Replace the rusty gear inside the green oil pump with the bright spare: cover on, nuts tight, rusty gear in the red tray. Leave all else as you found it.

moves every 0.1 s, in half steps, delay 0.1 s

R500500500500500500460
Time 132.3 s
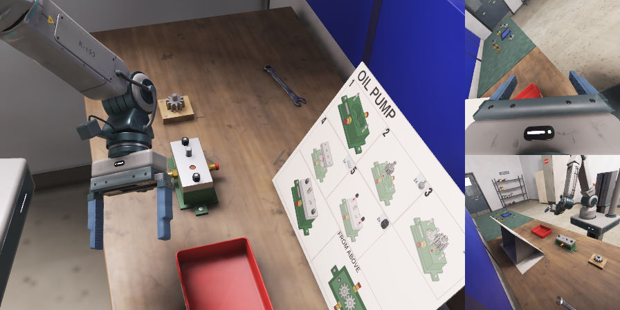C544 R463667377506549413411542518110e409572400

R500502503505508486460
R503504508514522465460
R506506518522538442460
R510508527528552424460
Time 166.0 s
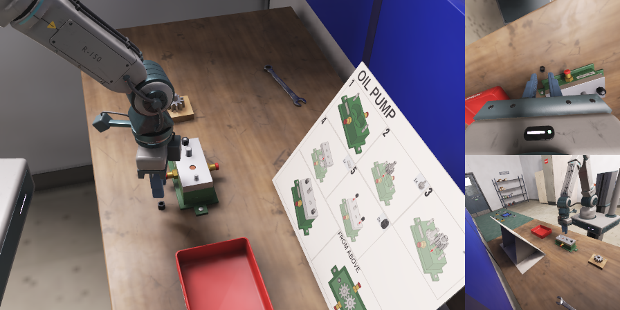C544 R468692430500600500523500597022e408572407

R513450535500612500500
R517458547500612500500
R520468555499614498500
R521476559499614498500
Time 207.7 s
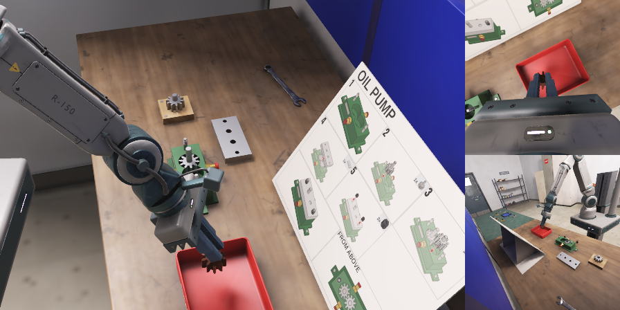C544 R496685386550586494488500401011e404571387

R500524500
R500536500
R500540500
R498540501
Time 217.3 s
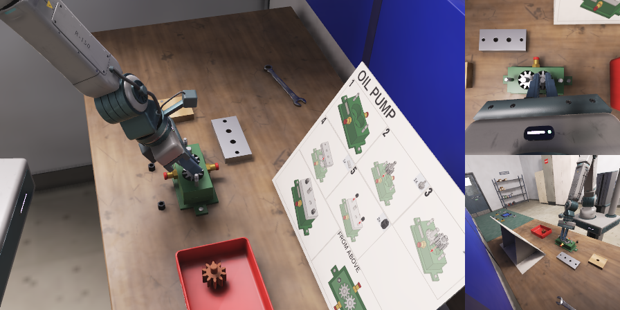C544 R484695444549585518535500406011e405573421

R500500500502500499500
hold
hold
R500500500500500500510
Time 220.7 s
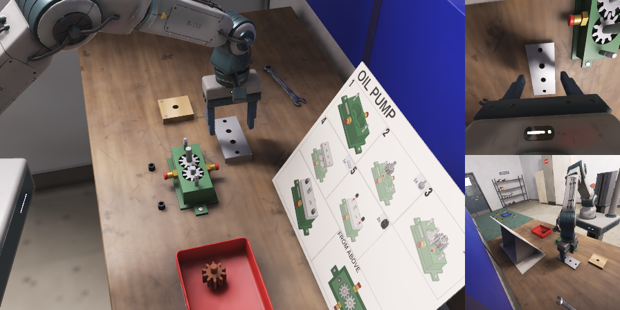C544 R501697477500600500403500475074e440599427

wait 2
R500510500
R500528500
R500540500
R500540500
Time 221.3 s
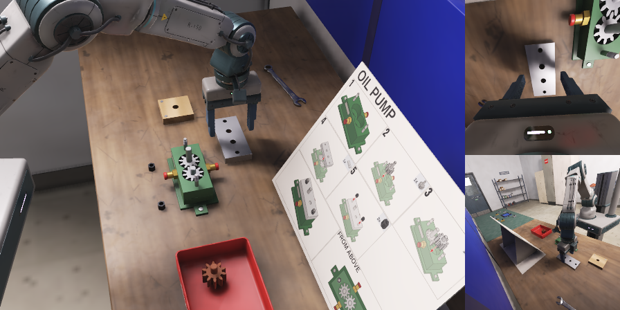C544 R501701477500600500403500475074e441601428

R497528500
hold
R500502500
R502498499500500500460
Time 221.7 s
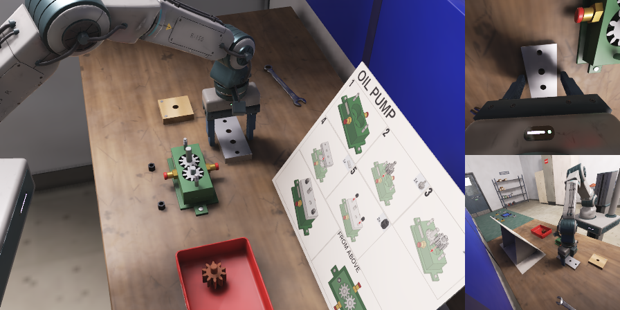C544 R500706477500600500403500475074e442602428

R500500500500500500460
R500500500500500500460
R500500500500500500490
R500500500500500500490
R500500500500500500490
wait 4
R500480500
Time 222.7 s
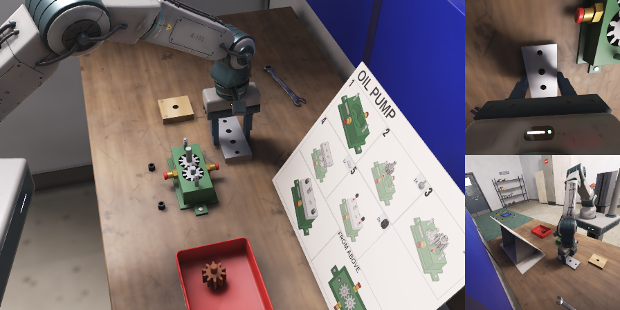C544 R501706477500600500403500475058e442602428

R499458498
R490428487
R480410470
R462412441
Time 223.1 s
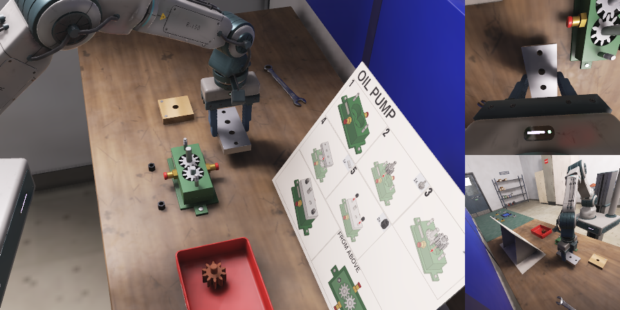C544 R499694474500600500403500475058e437595425

R445428416
R433454400
R431474397
R441498414
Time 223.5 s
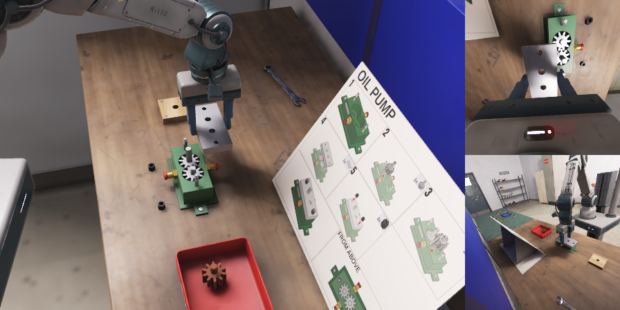C544 R487683456501600500403501475058e423581413

R458514437
R479522468
R492522489
R499520498
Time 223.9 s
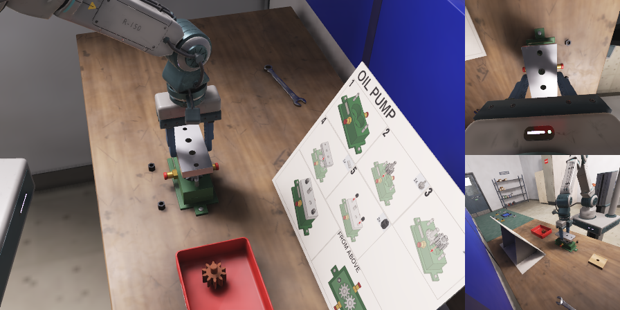C544 R481687447500600500403500475058e419578409

R500516500
R500510500
hold
hold
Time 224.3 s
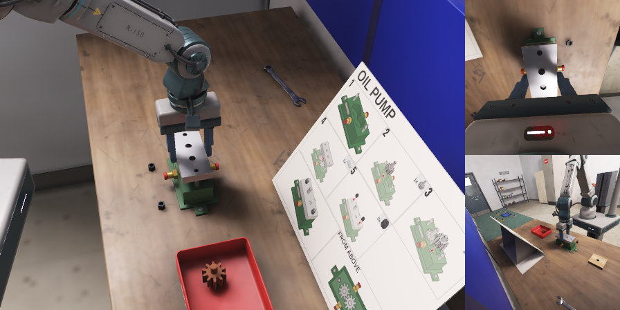C544 R481690448500600500403500475058e421579410

hold
R500510500
R500522500
R500530500
R500528500
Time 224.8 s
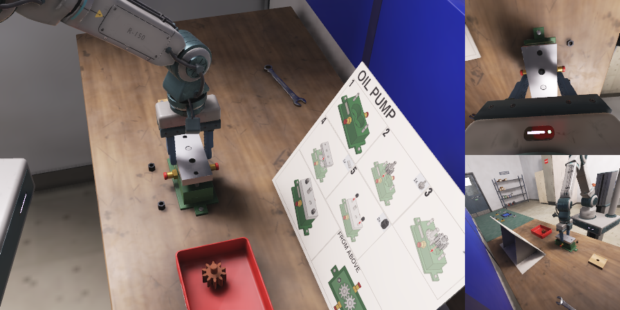C544 R481693447500600500403500475058e423580410

R500518500
hold
hold
R500502500501500502516
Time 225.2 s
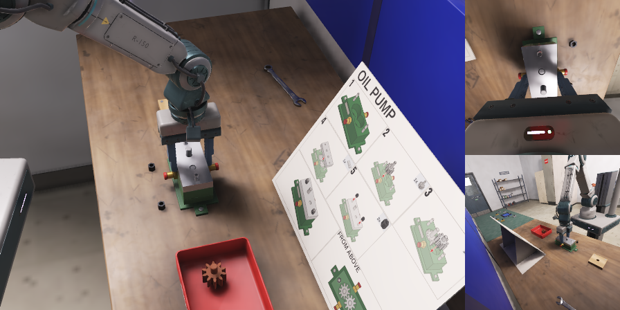C544 R481696447500600500403500475058e424581410

hold
hold
hold
R500490500
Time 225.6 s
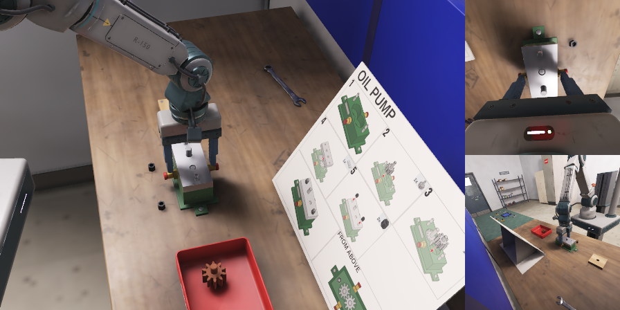C544 R481696448500600500403500475074e424581410

R500476500
R500456500
R499442498
R499432498
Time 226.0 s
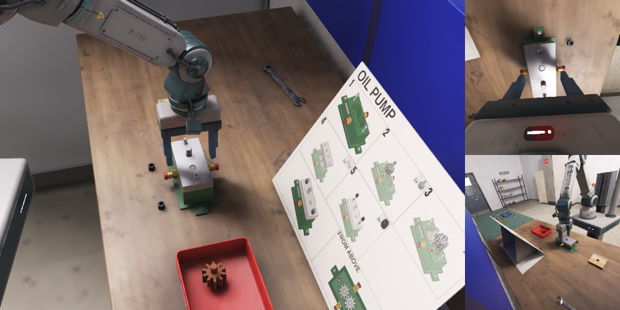C544 R481688447500600500403500475074e420579409

R500430500
R501428502
R500430500
R496420495500494500500
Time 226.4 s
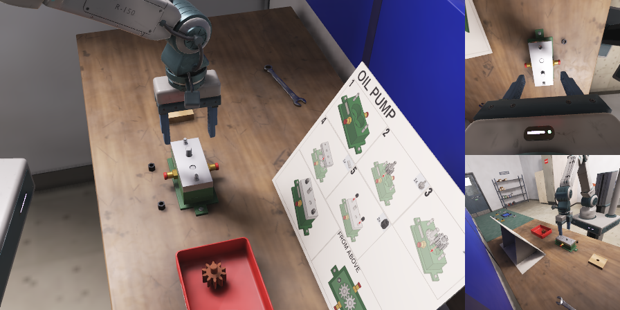C544 R481673448500600500403500475074e413575408

R490406487500480500500
R479410471500464500500
R464440452500452500500
R455496439500444500460
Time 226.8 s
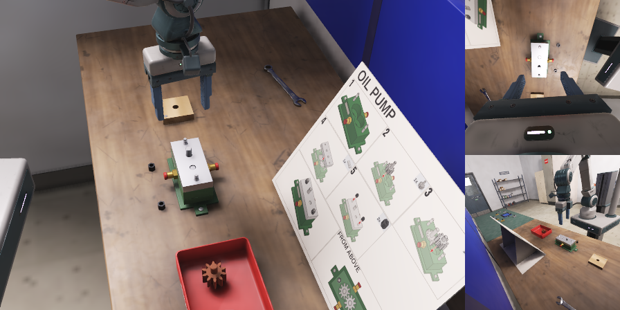C544 R477657442501600500411500454074e402570404

R453558440501442502460
R460604450500442503462
R471628461498442501500
R482632476500440500500
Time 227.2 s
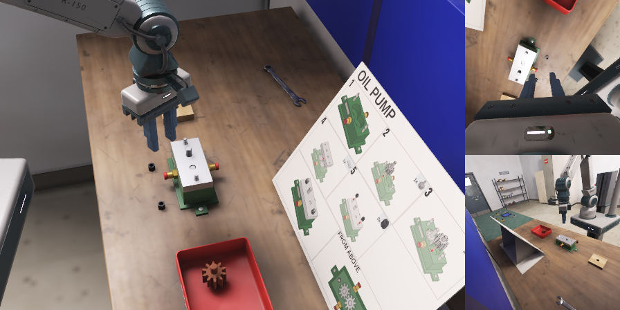C544 R469675431500600500437500422024e401569401

R488630487500440500500
R492610493500446500500e569530496
R496580498500456500500e553524501
R499544498502470499500
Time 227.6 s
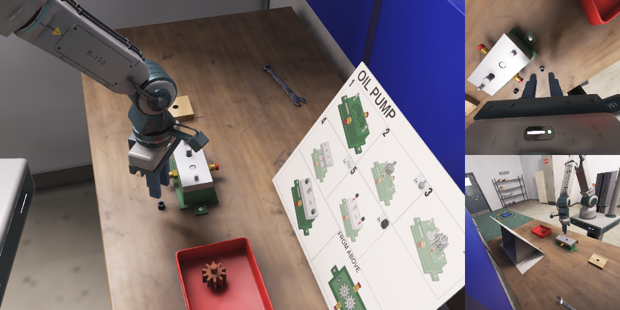C544 R467697430500600500471500404024e414575400

hold
hold
hold
R498500501
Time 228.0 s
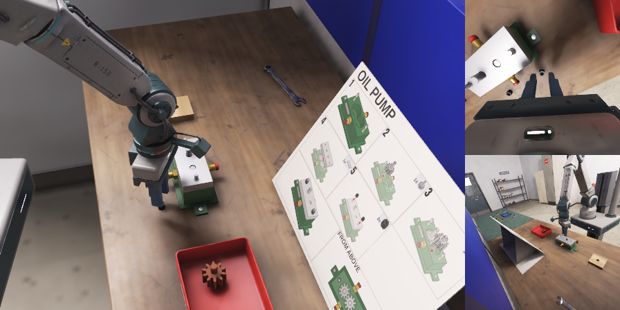C544 R467699429500600500476500403024e416576400

R500508500500498500500
R501520502
R501528502
R501530502
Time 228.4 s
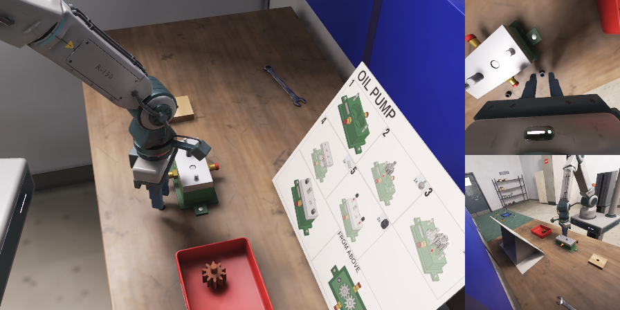C544 R468703430500600500477500403024e418577400

R500524500
hold
hold
hold
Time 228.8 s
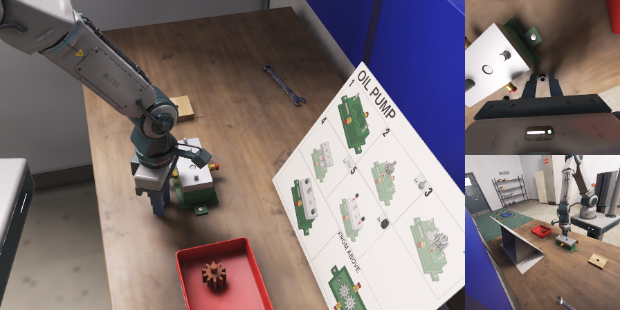C544 R468706430500600500477500403024e421578401

R500500500500500500476
hold
hold
hold
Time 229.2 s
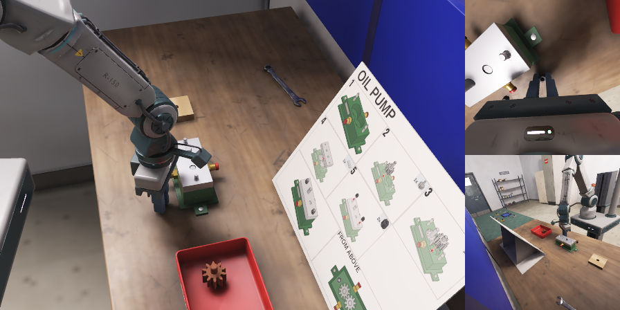C544 R468706430500600500477500403012e421578401

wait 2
R500492500
R502478499500494500500
R506444501500474500500
R515410504500450500500
R540390513500424500500
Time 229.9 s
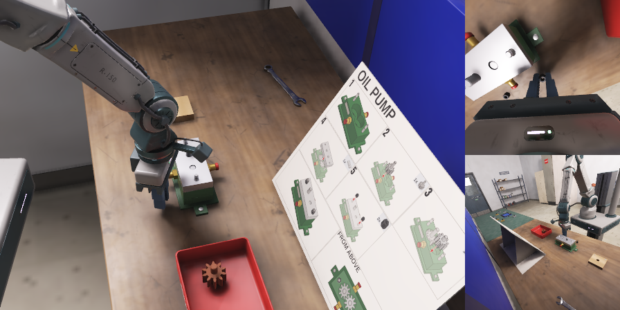C544 R468698430500600500489500401012e414575398

R564394522500408503500
R576434526500410503500e540524463
R569480523500428503500e576550431
R544506512500460500500e567550433
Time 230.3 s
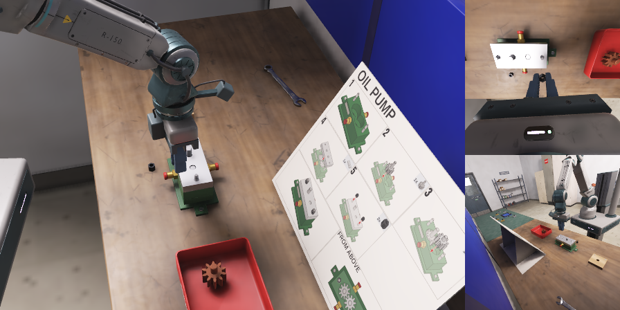C544 R480681434500600500547500412012e420579390

R520510503502486499500e535530459
hold
hold
R502502499
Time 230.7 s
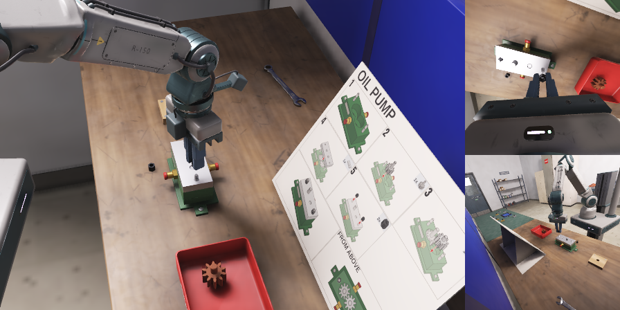C544 R484682435500600500557500418012e424582385

hold
hold
hold
R500512500e512510489
R500526500e523520481
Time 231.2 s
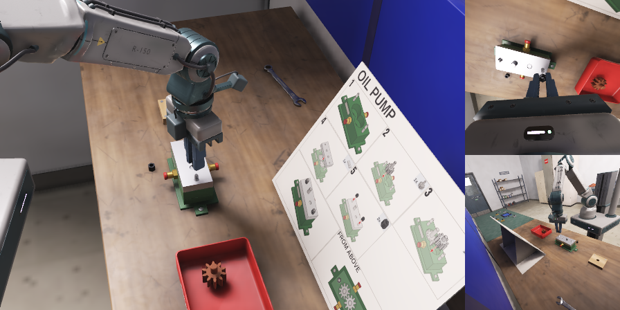C544 R484682435500600500557500418012e425583384

R500534500e525524479
R500530500e521520485
R498526501e518518487
R499522498e516516488
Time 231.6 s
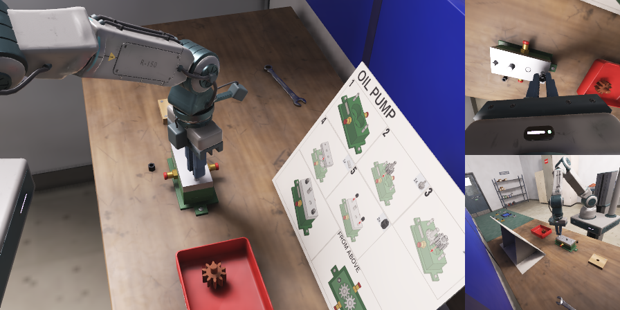C544 R484689435500600500557500418012e430587381

R500516500
hold
hold
R500502500500548500500
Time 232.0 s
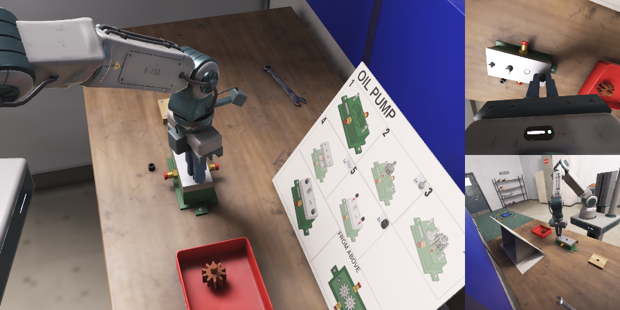C544 R484690435500600500556500417012e431589380

R500500500500596500500
R500500500499622498500
R500500500499624498500
R500500500499624498500
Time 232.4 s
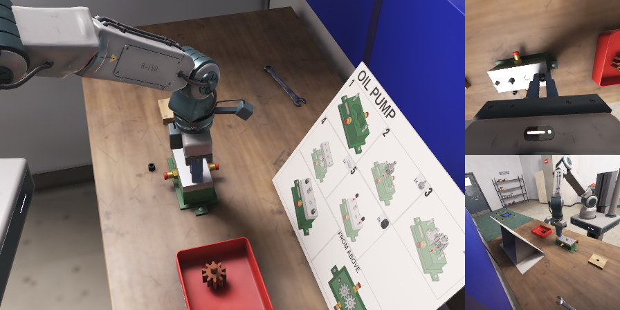C544 R484690435500600500495500400012e427584387

R500500500499624498500
R500500500499624498500
R501500502497624500500
R501500502497624500500
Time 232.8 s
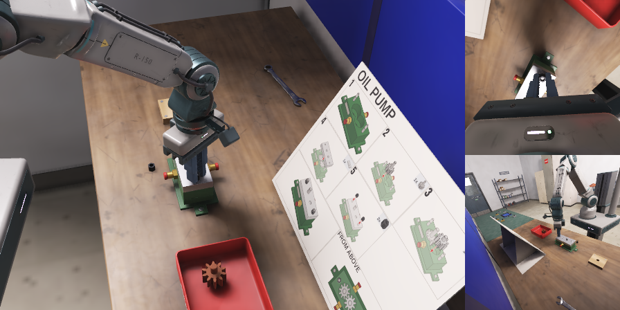C544 R484691435500600500420501440012e424581395

R501500502499624498500
R501500502499624498500
R501500502499624498500
R501500502499624498500
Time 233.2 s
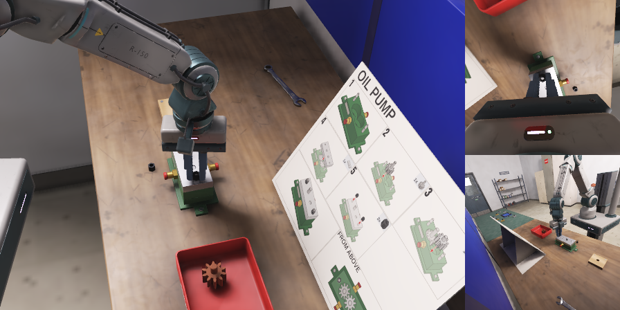C544 R484691435500600500403500523012e422579403

R501500502500624497500
R501500502500624497500
R503500500499624498500
R503500500500624500500
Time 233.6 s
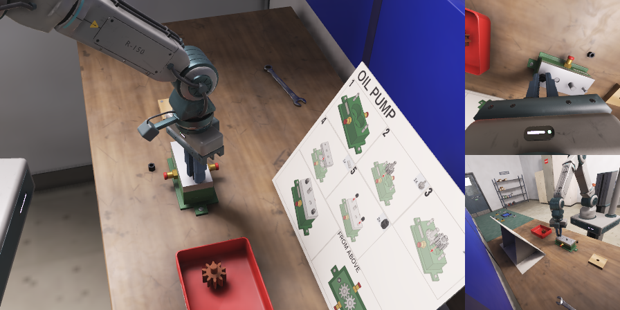C544 R484691435500600500456500590012e420578409

R503500500499624498500
R503500500499624498500
R503500500499624498500
R502500499499624498500
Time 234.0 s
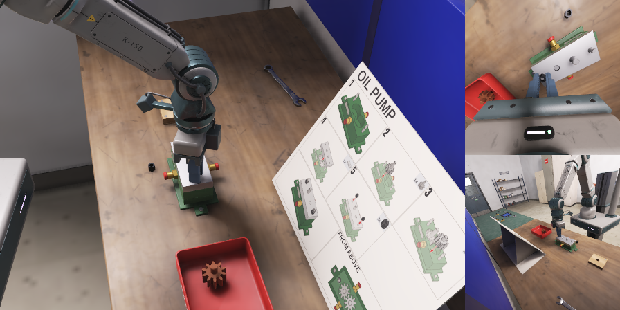C544 R484691435500600500541500591012e418578415

R502500499499624498500
R502500499499624498500
R502500499499624498500
R502500499498624497500
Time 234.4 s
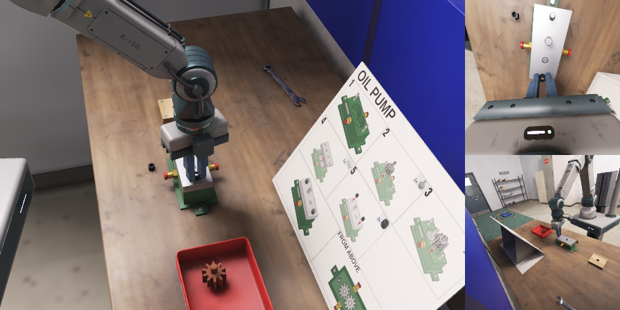C544 R484691435500600501596500527012e417578421

R500500500498624497500
R500500500499624498500
R500500500500624500500
R500500500499622498500e495506526
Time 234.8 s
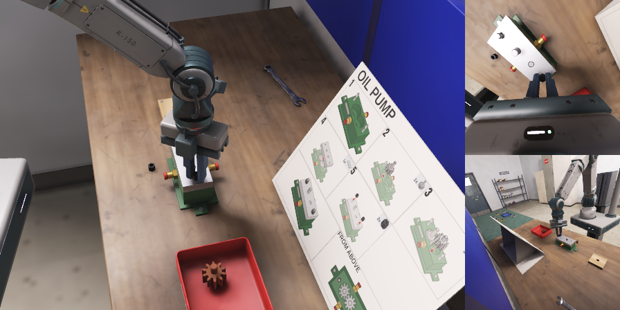C544 R485691435500600500582500443012e415579427

R500500500497618500500
R500500500499600498500e491512542
R500500500499574498500e488516554
R500500500499540498500
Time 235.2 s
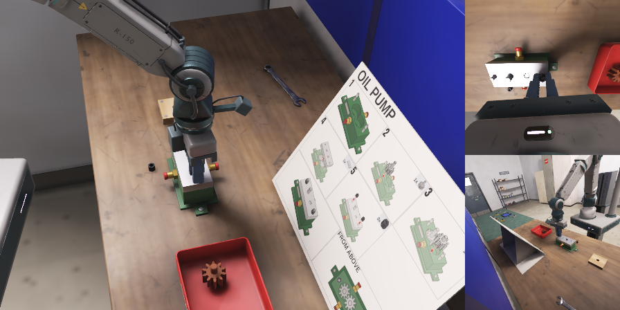C544 R485691435500600500519500402012e413581435

hold
hold
hold
hold
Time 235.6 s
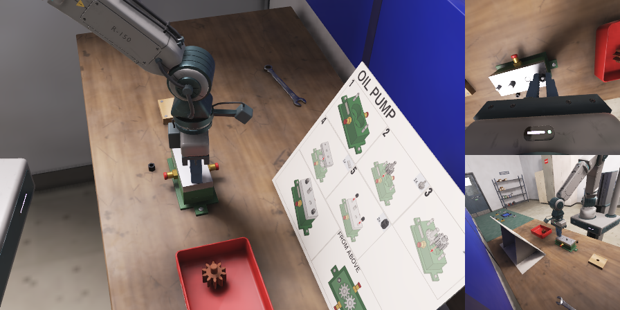C544 R485691435501600500508500400012e412582436

hold
R498500501
hold
hold
R498500501501500502510
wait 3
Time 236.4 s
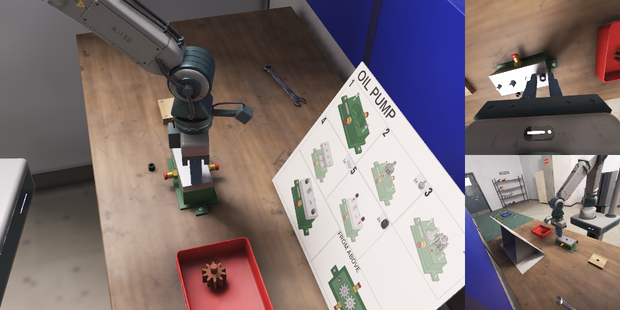C544 R484691435500600500509500400022e412582436

R500500500500476500500e498504511
R500500500500430500500
R501500502500392500500
R502498496500378500500
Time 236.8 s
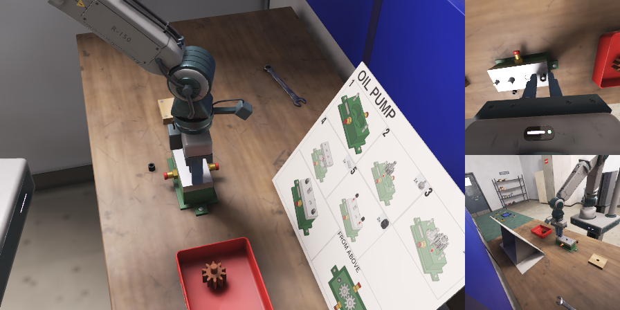C544 R484691436500600500539500408022e413581435

R500500497500378500500
R498500501501378502500
R500500500501378502500
R502500499501378502500
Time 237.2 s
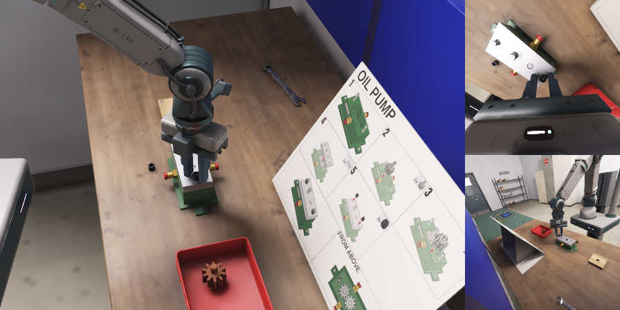C544 R484691435500600500595500470022e414579428

R500500500501378502500
R500498500501378502500
R500498500501378502500
R500500500501378502500
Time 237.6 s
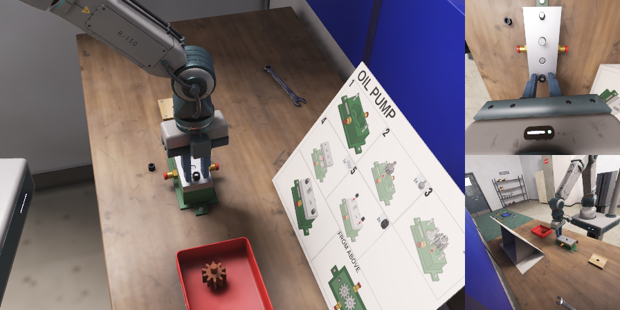C544 R485691435500600500585500553022e416578421

R500500500501378502500
R499500498501378502500
R499500498502376499500
R500500500503376500500
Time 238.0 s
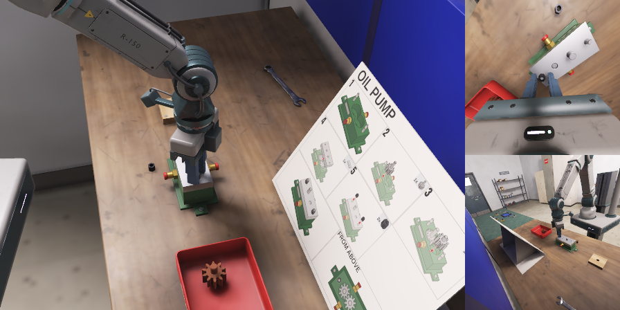C544 R484691435500600500514500599022e418578415

R500500500501378502500
R500500500500378500500
R500500500500378500500
R500498500500378500500
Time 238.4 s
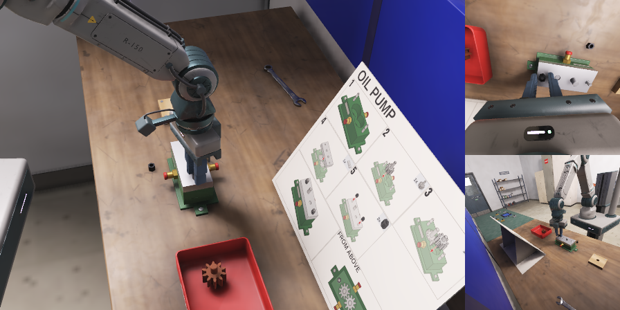C544 R484691435500600500433500575022e419578410

R500500500501378502500
R500500500501378502500
R500500500501378502500
R500500500500378500500
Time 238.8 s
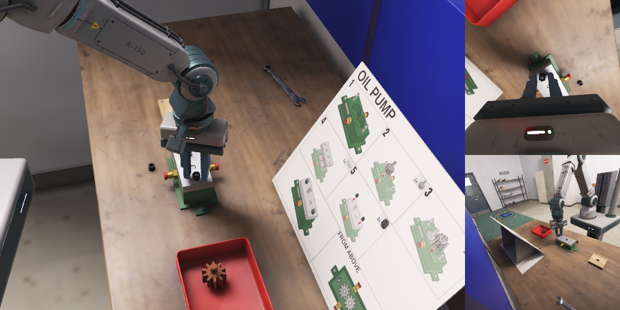C544 R484691435500600500400500498022e421579404

R500500500500378500500
R500500500500378500500
R500500500501378502500
R500502500501378502500
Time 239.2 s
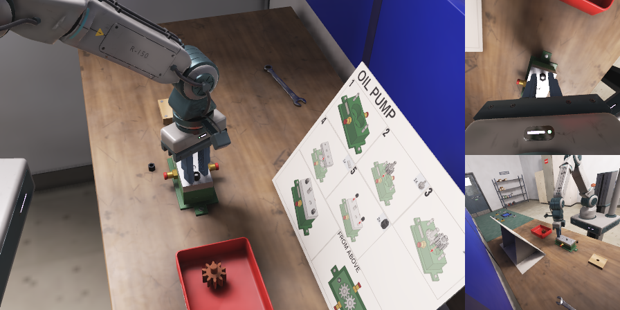C544 R484691435500600500437500423022e424580397

R502500499501390502500
R500500500500412500500
R500500500500444500478
R497500500500474500500
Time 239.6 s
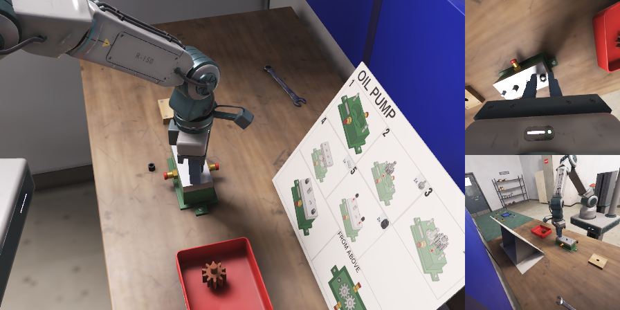C544 R485691435500600500503500400022e426582392

hold
hold
R501500502500528500500
R501500502500574500500
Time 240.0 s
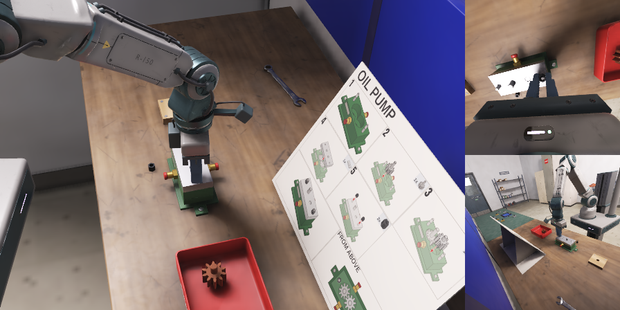C544 R484691435500600500507500400013e426582392

R501500502500608500500
R500500500499620498500
R500500500499622498500
R501500502499624498500
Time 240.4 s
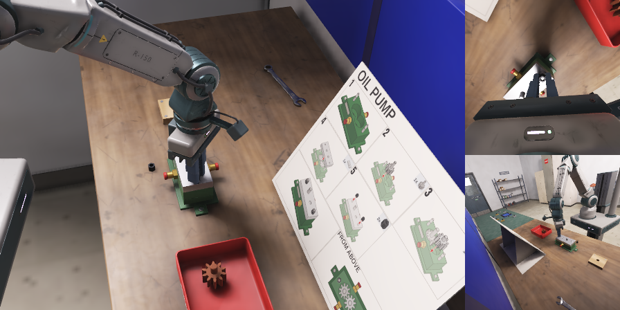C544 R484691435500600500438500421013e423580399

R500500503499624498500
R500500503499622498500
R501500502499622498500
R501500502500622500500
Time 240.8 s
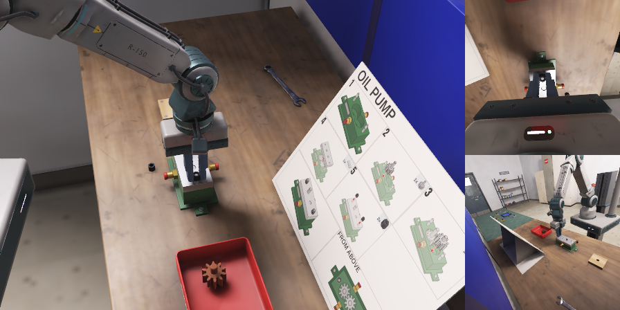C544 R484691435500600500400500496012e421579405

R501500502500624500500
R501500502499622498500
R501500502499622498500
R501500502499622498500
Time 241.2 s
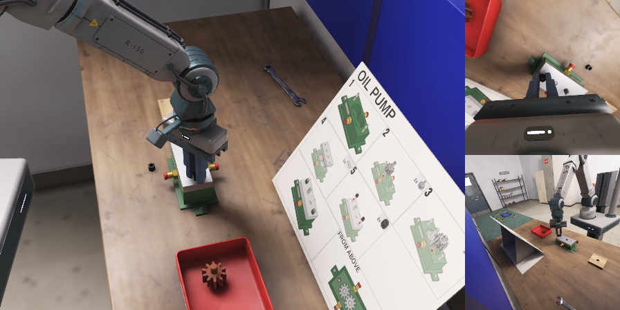C544 R484691435500600500433500574012e419578411

R501500502499622498500
R501500502499622498500
R501500502500622497500
R501500502500624497500
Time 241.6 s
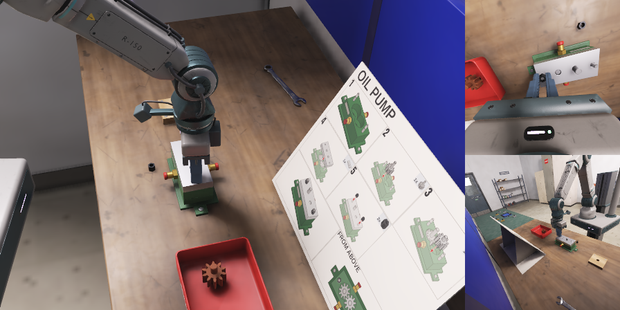C544 R484691435500600500513500599012e418578417

R501500502499624498500
R501500502499622498500
R500500500499622498500
R500500500499622498500
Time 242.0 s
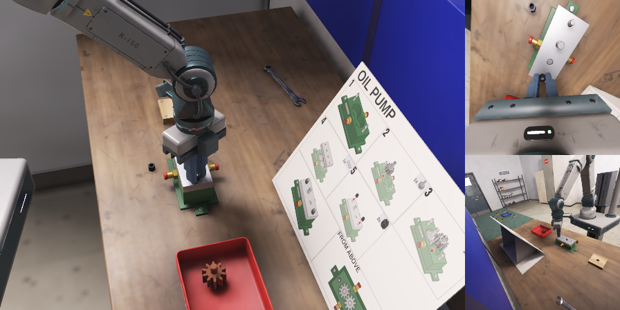C544 R484691435500600500584500554012e416579423

R500500500499622498500
R500500500499622498500
R500500500499622498500
R500500500499622498500
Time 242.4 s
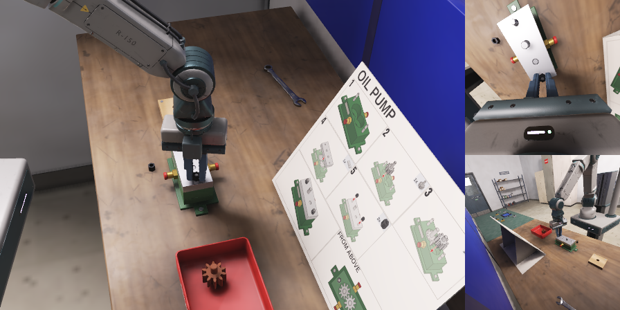C544 R484691435500600500596500471012e414580429

R500500500499622498500
R500500500499622498500
R500500500499610498500
R500500500499586498500e493514540
